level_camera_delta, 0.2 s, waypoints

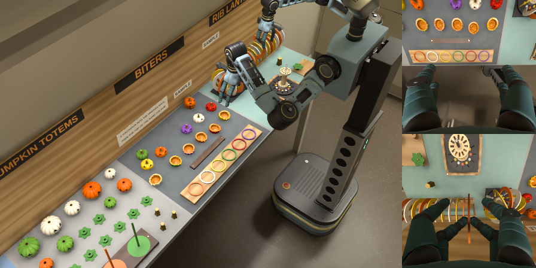R 305 1241 1721, -1 100 1, -63 -1 -77, 56, tips 19 -42 133, 19 31 135, -19 8 129, -19 -8 129. L 118 1174 1262, 0 100 1, 64 -1 76, 112, tips 19 66 131, 19 -66 131, -19 -66 131, -19 66 131. Base. Camera 1514, -1 75 66, 100 2 0

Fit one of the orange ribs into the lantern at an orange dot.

R560464463499500498501t500500500i500500500m500495498r500505498 L500500500500500500500 B500500500
